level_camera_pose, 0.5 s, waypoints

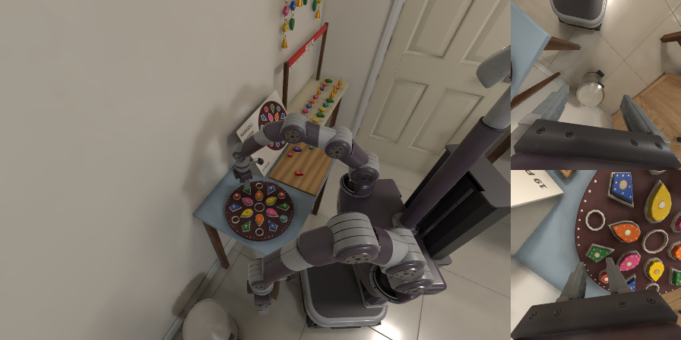R -99 955 729, -1 100 0, 48 0 -88, 38. L -16 896 210, 0 100 0, 2 0 -100, 94. Base. Camera 1030, -4 76 65, 100 5 0
R475739432499600500548500412038 L496724302500600500502500400094 B500500500

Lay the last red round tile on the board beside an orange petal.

R509739465500600500543500410038 L496724303500600500502500400094
